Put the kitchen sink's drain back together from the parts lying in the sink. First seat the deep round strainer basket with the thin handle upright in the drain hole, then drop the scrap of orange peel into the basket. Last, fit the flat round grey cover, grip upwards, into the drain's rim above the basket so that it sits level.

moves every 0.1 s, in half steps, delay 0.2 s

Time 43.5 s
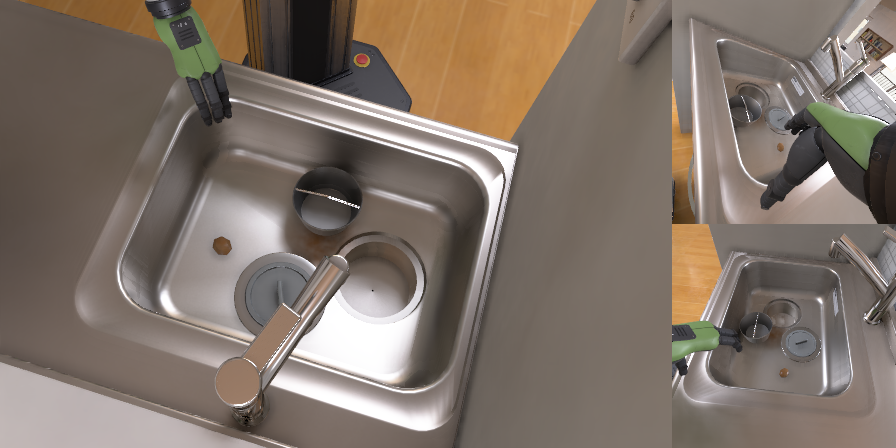C567 R460720401500600500548500412096t515488623i521606624m504606625r487607622e401626455

hold
Rm500498500
Ri498500500m500481499r500489501
Ri496500500m500456485r500458494
Ri495500500m502444462r502436467
Ri496500500m502457456r503447447
Rm502480467r502475456
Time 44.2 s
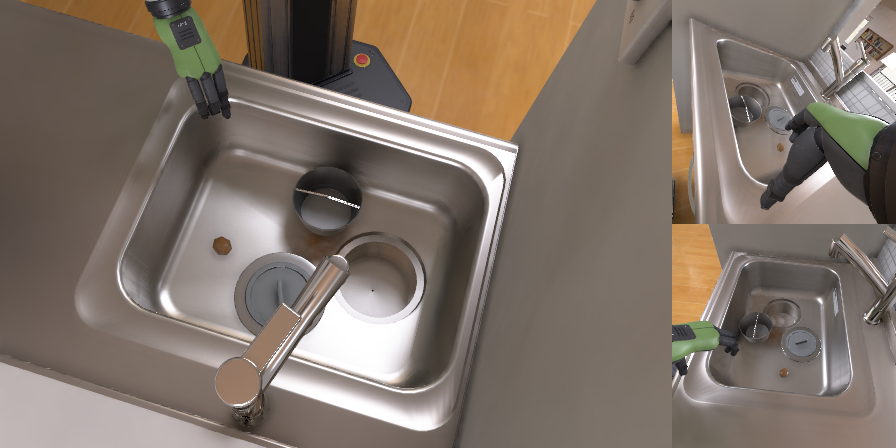C567 R460720401500600500548500412087t515488623i518605624m504574619r487580621e401626455

Rr501495477
Rm500498493r500499493
Rt500501500i500497501m500500495r500500495
R507498496497504499500t500509501i500486501r500501496
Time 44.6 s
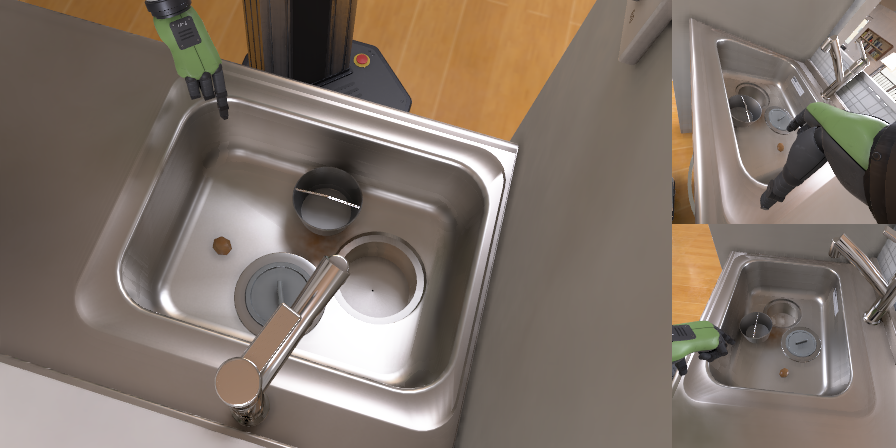C567 R460720401500600500548500412072t515488623i515605624m506543578r490539571e401626455

R518498491495510498500t500512501i500484501
R529496486492516497500t500515501i500486500
R538494482492520497500t500513500i500488500
R546494475492526497500t500513500i500487500
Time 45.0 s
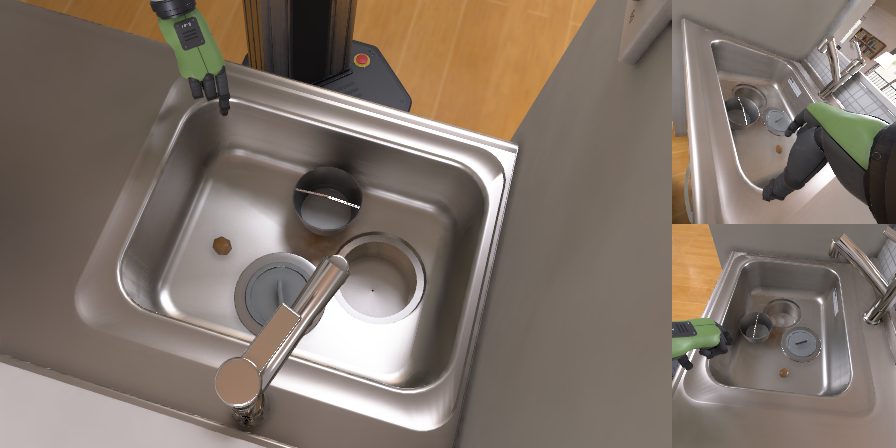C567 R463720399501600498544498410055t515497624i515591625m506543574r490540566e402629457

R554496469494530496500t500513500i500487500
R558496467497534495500t500512500i500488500
R558496467503534492500t500510500i500491500
R557496466505532493500t500509500i500496500
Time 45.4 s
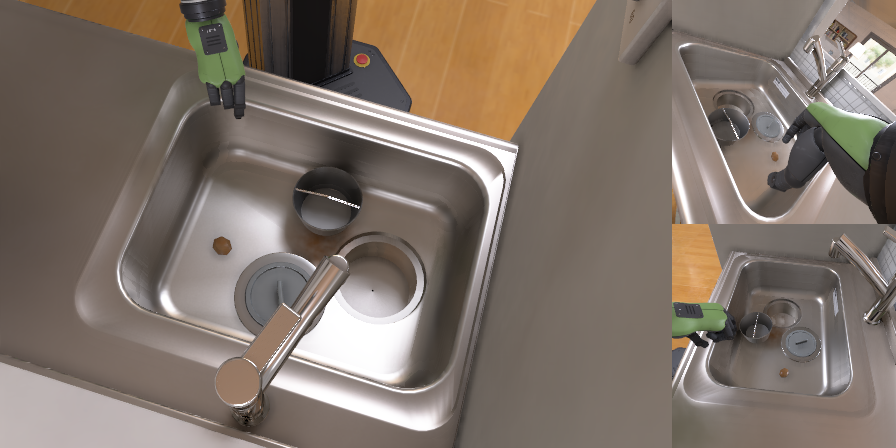C567 R472719394503600493526492404032t515513624i515576625m506543574r490540566e410645467

R554496465509532491500t500498500
R552494466511532490500t501508499i501489498m500500499r500500499
R553494467512530488500t500503500i499498500m500500501r501500500
R555494467514528487500m500500501r501500500
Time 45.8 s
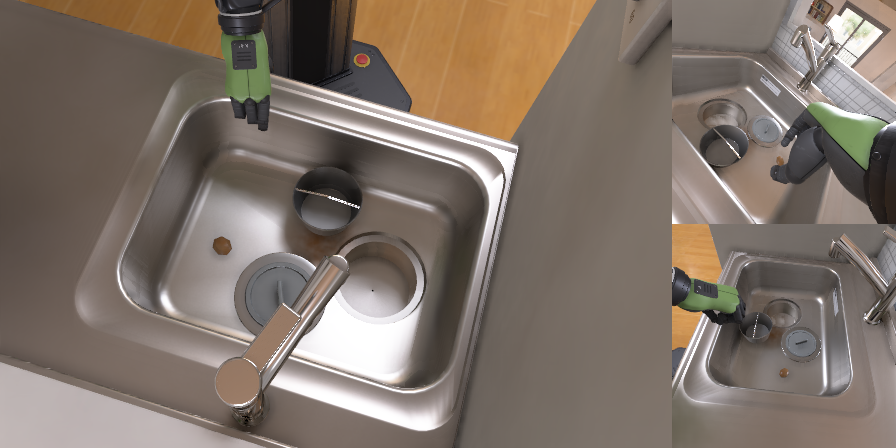C567 R484718387507600496502496400022t515520624i516570625m506543574r490540566e428663469

R554494465514528487500t500506499i500497499m500500501r500500499
R554494465514528487500t501517495i502483495m500500497r499500497
R556494464513526485500t499500500i500501500m500501500r499500500
R552494466513524485500t499495501i499507502m500500501
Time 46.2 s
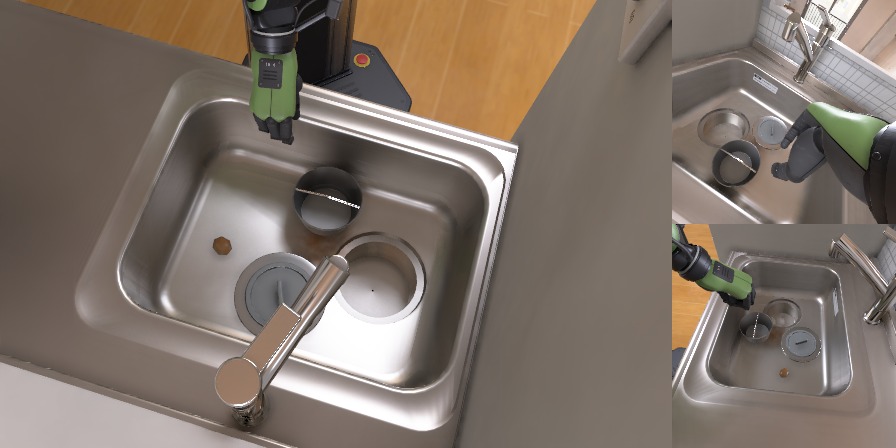C567 R496717380517599503481507402012t515527624i516565624m506543574r490540565e445674464

R547494468512520488500m500500502
R539494474509516491500t500496501
R531496481505512493500
R519498489504506494500
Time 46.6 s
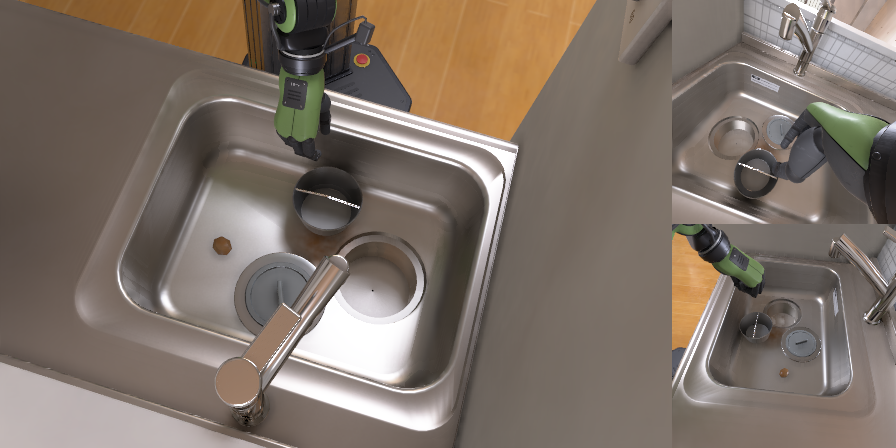C567 R507716374527596509467518407015t515526624i515567625m506543575r490540566e460678455

R509498496501502497500
hold
hold
hold
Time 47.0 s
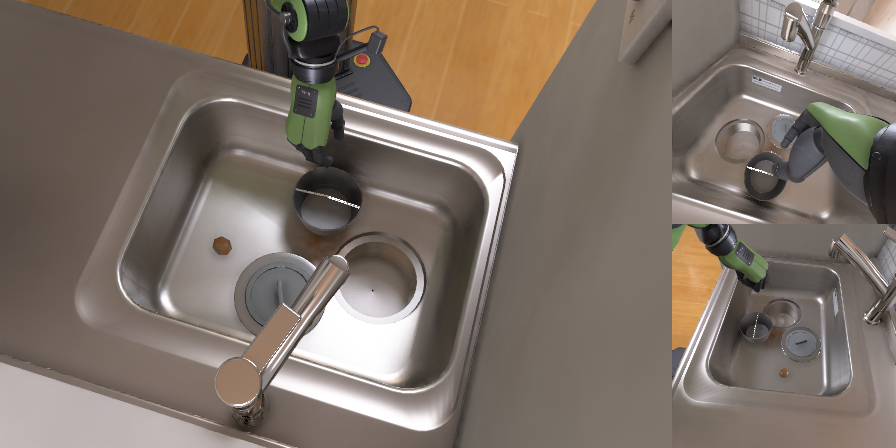C567 R510715372530595509464521409015t515525624i515568626m506543575r490540566e465678452

R498504501
R498514501e499514498
R500528500e499530498
R500540500e501542497
R500550500e500544500
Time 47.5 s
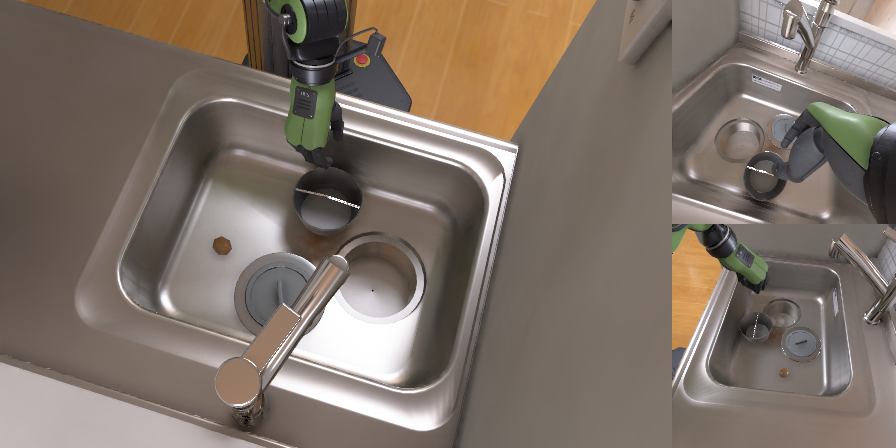C567 R510718372530595509464521409015t515525624i515568626m506543575r490540566e465679452

R500554500e501544502
R500548500e500544500
R502546499e502544499
R500544500e502544499
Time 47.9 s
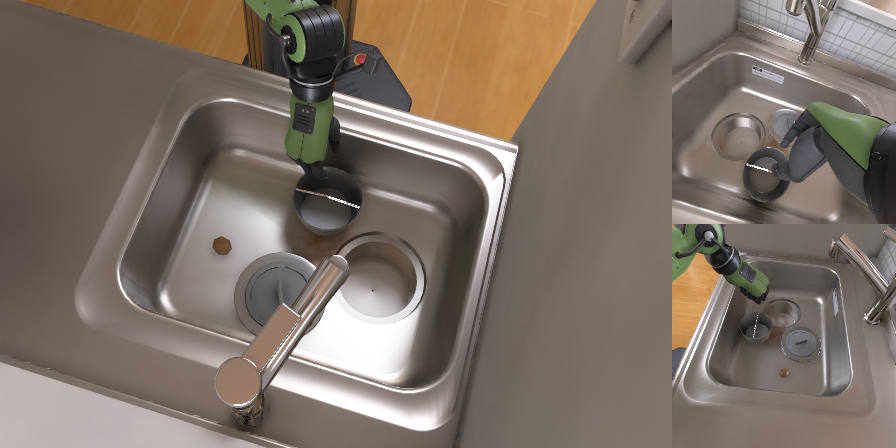C567 R510728372530595510464521409015t515525624i515568626m506543575r490540566e465688452

R500544500e500544500
R500542500e500544500
R500542500e502544499
R500542500e502544499
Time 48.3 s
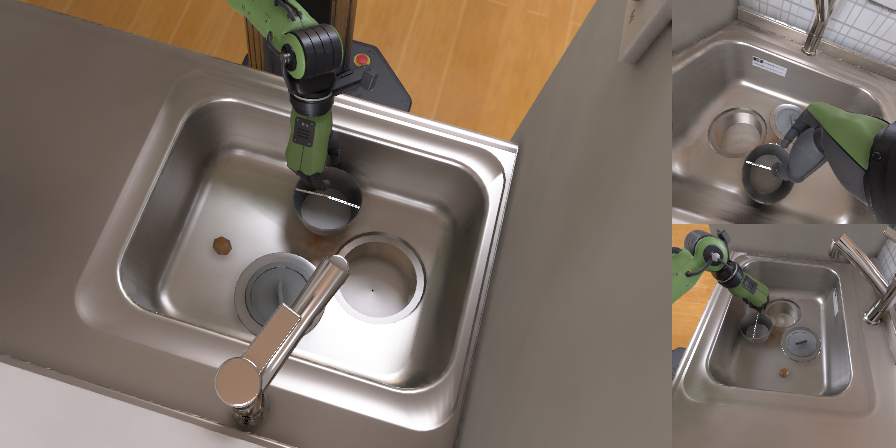C567 R510737372530595509464521409015t515525624i515568626m506543575r490540566e465697452

R500542500e500544500
R500544500e500544500
R500540500e501544497
R500528500e501542497
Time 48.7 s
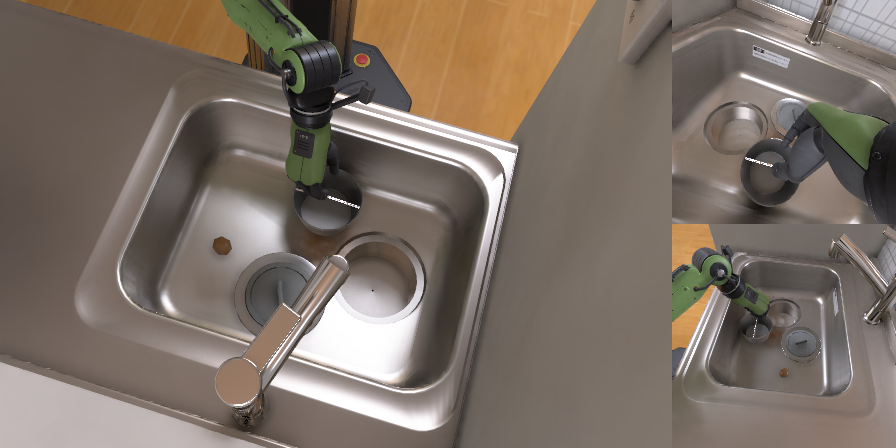C567 R510746372530595509464521409015t515525624i515568626m506543575r490540566e465706452

R500512500e501524497
hold
hold
hold
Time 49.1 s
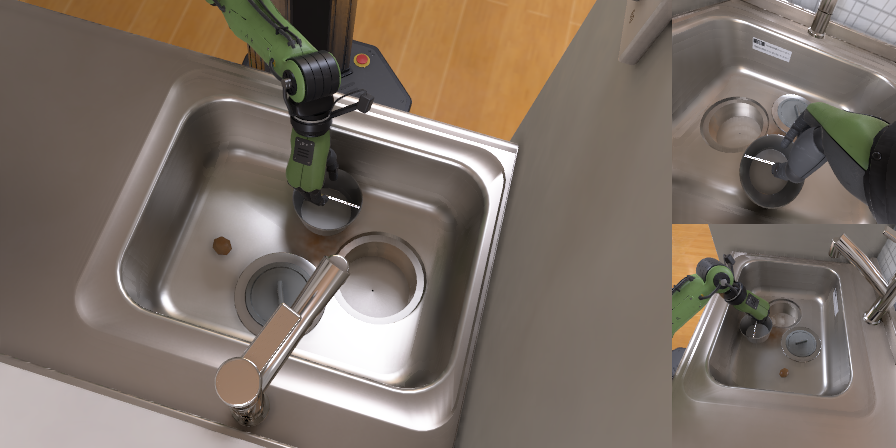C567 R510751372530595509464521409015t515525624i515568626m506543575r490540566e465714452

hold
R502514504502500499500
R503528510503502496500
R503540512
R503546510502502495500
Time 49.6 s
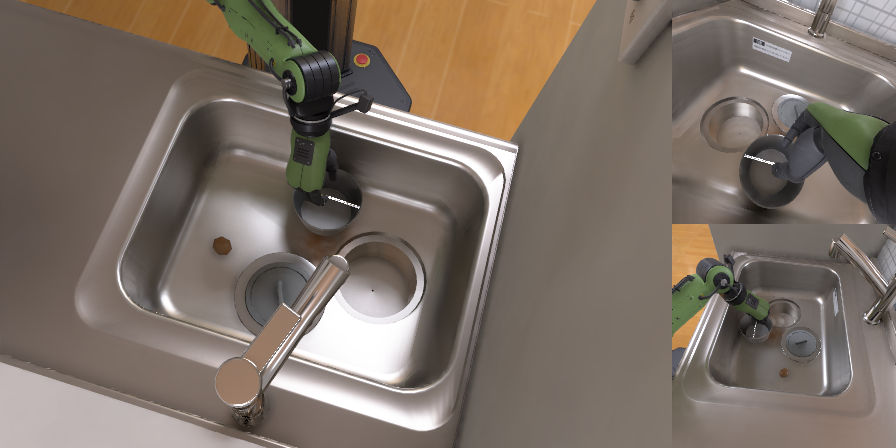C567 R510752372530595510464521409015t515525624i515568626m506543575r490540566e465714452

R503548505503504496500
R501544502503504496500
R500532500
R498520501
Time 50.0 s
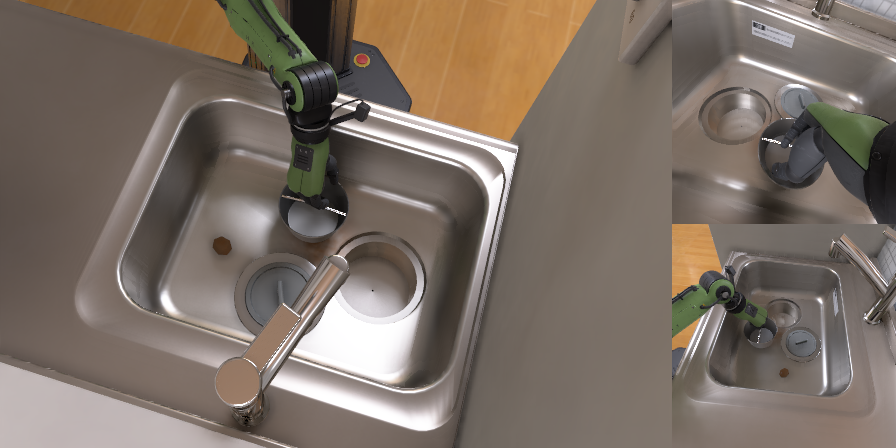C567 R511761374533594511462524410015t515525624i515568626m506543575r490540566e465714455

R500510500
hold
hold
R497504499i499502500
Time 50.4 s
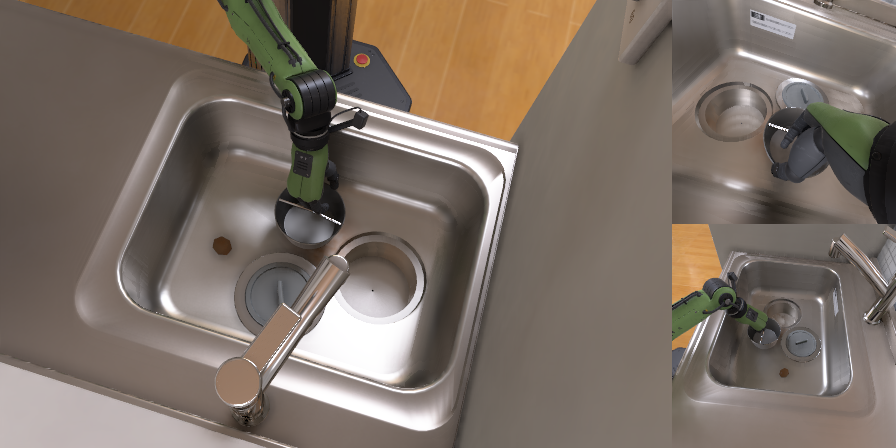C567 R511765374534593511462524411015t516525624i515567625m506543575r490540566e466715456

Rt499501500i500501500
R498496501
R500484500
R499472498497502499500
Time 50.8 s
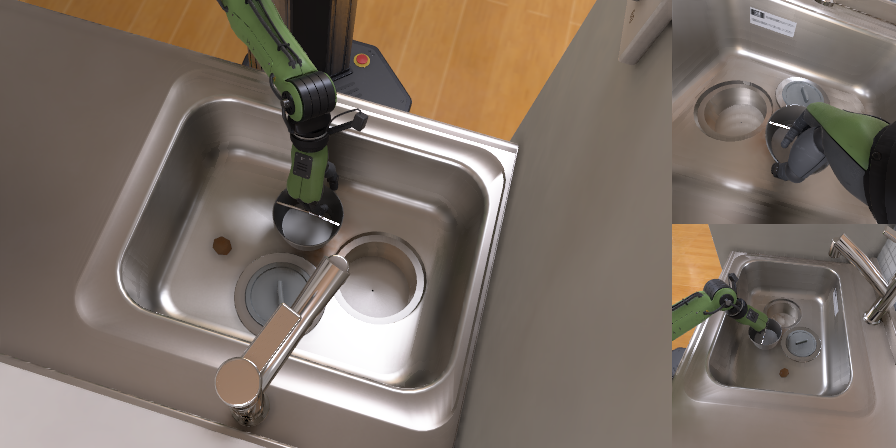C567 R511766374534593511462525411016t515525624i515569626m506543575r490540566e466715456

R488462490496504500500
R477464485493504504500
R468482476491504504500
R464506471493504504500
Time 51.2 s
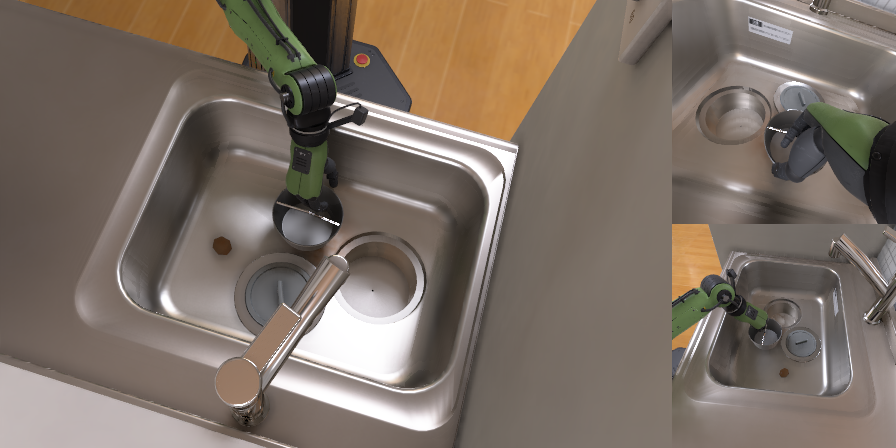C567 R510761373534593509460523411016t515525624i515568626m506543575r490540566e464714455

R473526477495504503500
R485536487497502499500
R494532496
R497522499
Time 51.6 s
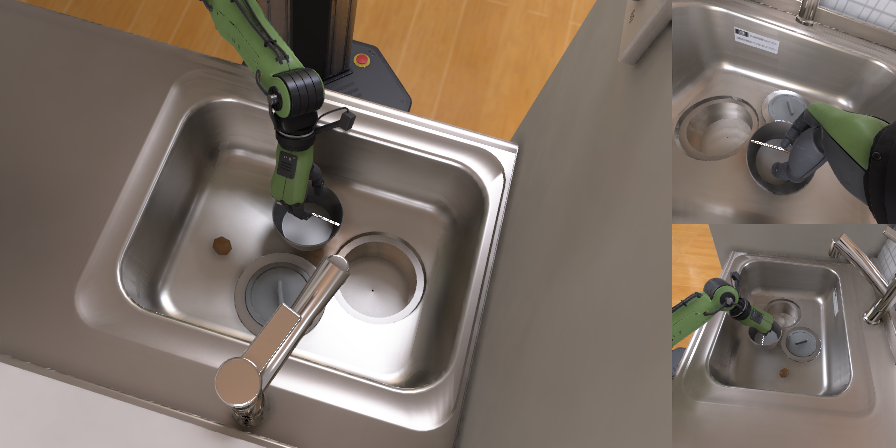C567 R503761368532595503458518411016t515525624i515568626m506543575r490540566e460713453

R500510500
hold
hold
R500486500
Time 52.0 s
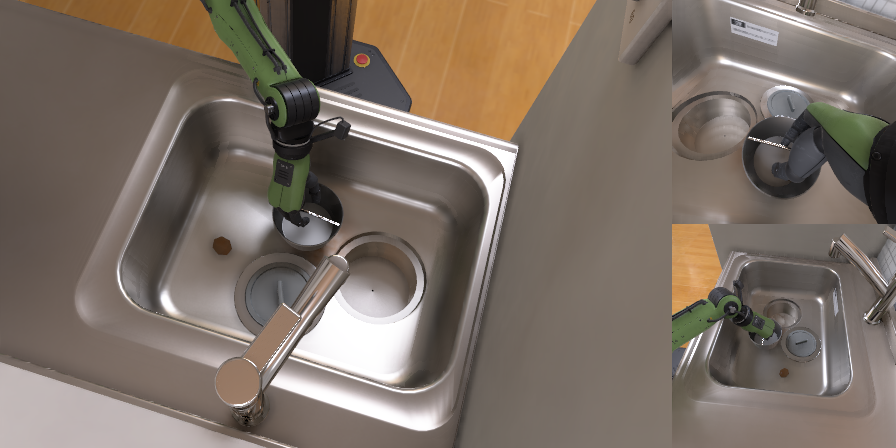C567 R503766367533594503458518411016t515525624i515568626m506543575r490540566e460713453

R500472500
R496468495498502501500
R492476493499502503500
R493504495501502502500
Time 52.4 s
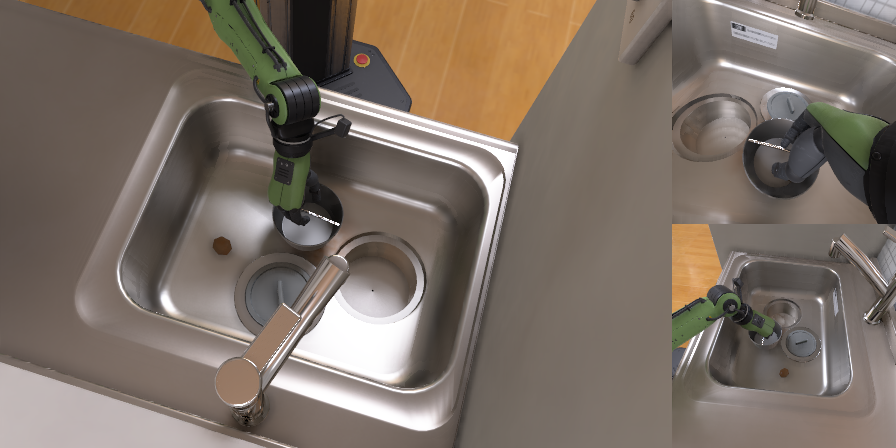C567 R503763367533594503457517411016t515525624i515568626m506543575r490540566e459713453

R496528495
R499534498502500499500
R500522500
R500510500
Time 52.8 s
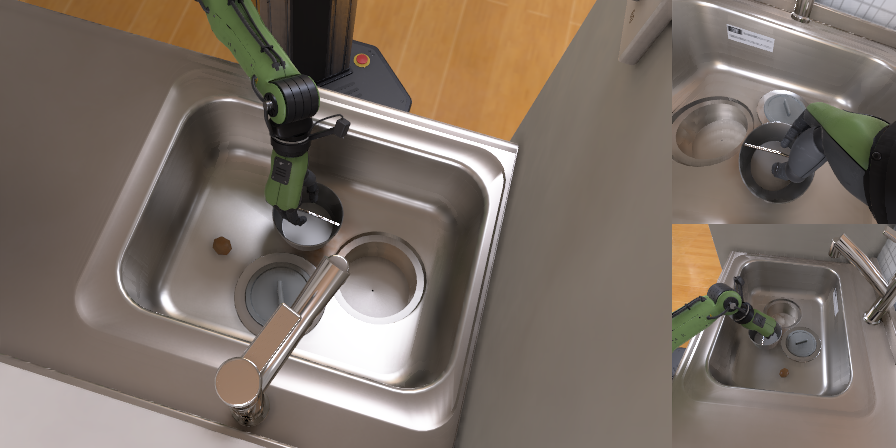C567 R501763366532595502456517412016t515525624i515568626m506543575r490540566e459713452

hold
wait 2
Rt500505500i500495500
hold
Rt500505500i500495500
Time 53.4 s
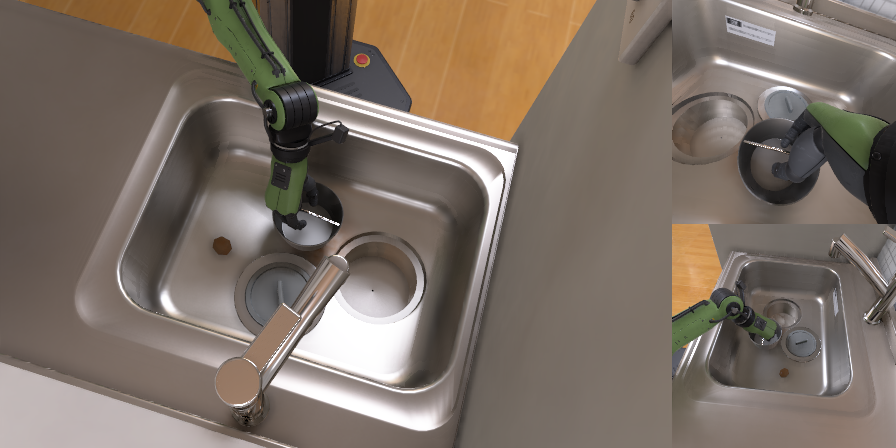C567 R501766366532595503456518412016t515525624i515568626m506543575r490540566e460713452

Rt500504500i500494500
Rt500504500i500494500
Rt500504500i500494500
Rt500504500i501494500
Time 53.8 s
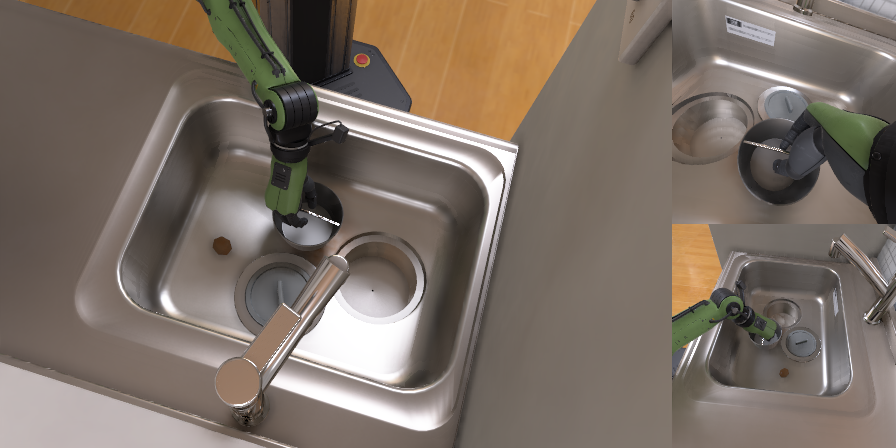C567 R501766366532595503456518412007t515531624i516563626m506543574r490540566e460713452

Rt500504500i501494500
Rt500504500i501494500
Rt500505500i501495499
R501494502500502500500t500505500
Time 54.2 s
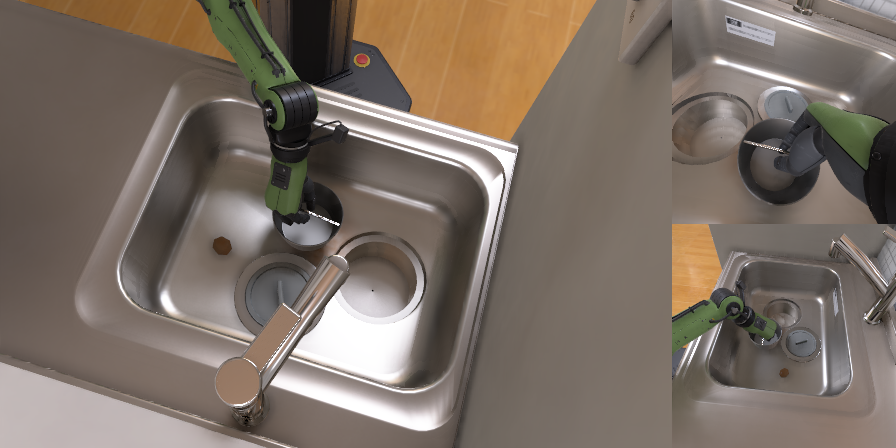C567 R501766366532595503456518412000t515536624i516556626m506543574r490540566e460713452

R501484502t500505500
R505470497500502500500t500502499i500497499
R514456489t501506497i501492497m500500498r500500498
R531456476499498498500t501508497i501490497m500500497r500500497
